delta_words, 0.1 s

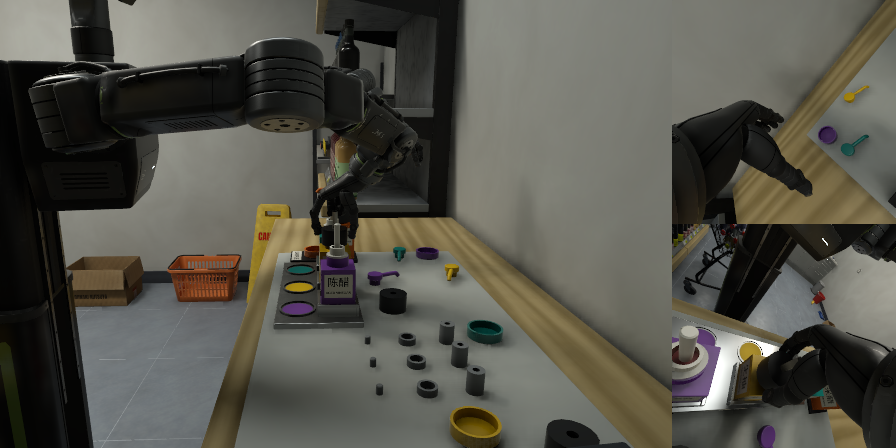R 0 223 855, -1 100 1, -90 -1 43, 54, tips 13 6 104, 20 73 105, 5 73 105, -8 33 55, -18 33 50. L 145 125 1130, 1 100 0, -98 1 19, 81, tips 13 10 103, 18 -89 104, 3 -90 105, -11 -90 102, -24 -88 86. Base. Camera 1217, 0 24 97, 100 0 0

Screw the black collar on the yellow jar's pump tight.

R right 0 tipaway 0 close 6t500505500i500495500m500495500r500500500l500500500 L right 0 B500500500
